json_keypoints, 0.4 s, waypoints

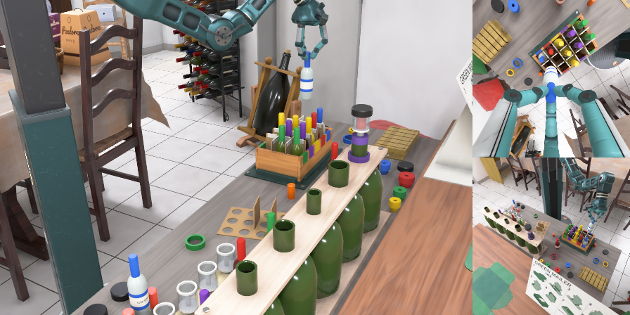R 652 -30 326, -1 0 -100, -79 61 1, 11, tips 0 -14 151, 11 7 151, -13 7 151. Base. Camera -242 -1294 751, 41 80 -44, 88 -47 -4
{"arm": {"points": [653.3, -30.1, 445.8, 664.2, -40.0, 325.7, 639.4, -21.0, 326.0], "thumb": [0.0, -14.0, 151.5], "index": [11.3, 6.5, 151.3], "middle": [-12.7, 7.4, 151.1]}, "base": [0.0, 0.0, 0.000]}

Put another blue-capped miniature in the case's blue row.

{"arm": {"points": [659.0, -26.9, 324.3, 671.4, -34.6, 204.3, 646.9, -18.8, 204.3], "thumb": [0.0, 7.7, 138.6], "index": [-15.7, -5.5, 133.3], "middle": [14.3, -5.6, 132.6]}}
